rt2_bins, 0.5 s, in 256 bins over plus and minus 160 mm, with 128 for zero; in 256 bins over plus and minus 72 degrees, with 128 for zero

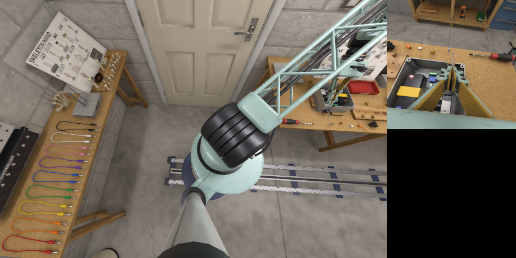R -248 -752 879, -42 49 -77, 76 65 0, 2. Base. Head -45 69. Camera 20 171 1627, 26 -26 -93, -71 -71 0

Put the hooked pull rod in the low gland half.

0 126 129 130 128 128 128 255 128 128 128 128 128
